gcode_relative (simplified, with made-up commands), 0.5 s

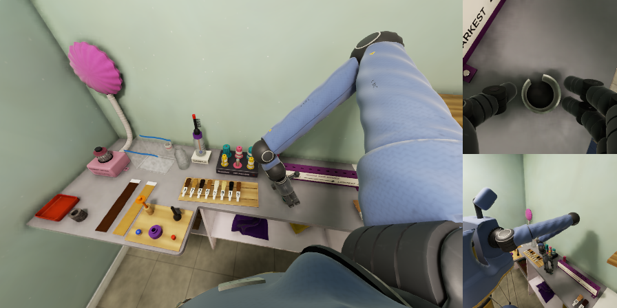R 435 -446 56, -5 -47 -88, -99 11 0, 60, tips 0 -42 177, 15 40 178, -15 41 178. Head -19 44. Camera 133 -34 756, 68 -23 -70, -33 -95 0

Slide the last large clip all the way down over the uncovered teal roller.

G91 G1 X0.0 Y0.0 Z-9.6 A0.0 B0.0 C0.0 S32.1
M100 (thumb) 0.0 6.0 0.1
M100 (index) 0.0 -7.9 0.1
M100 (middle) 0.0 -9.0 0.1
